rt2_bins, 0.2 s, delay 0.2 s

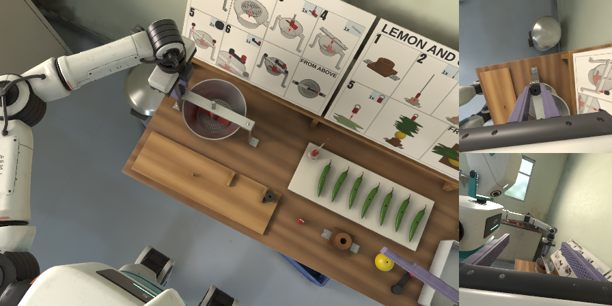R 330 -268 1265, 9 99 -7, 98 -8 16, 128. L 559 247 922, 0 0 -100, 100 4 0, 25. Base. Camera 283 -59 1915, 19 11 -97, 51 -86 0

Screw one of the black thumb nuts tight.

0 128 128 128 128 128 128 0 128 128 128 128 128 43 255 128 128 128
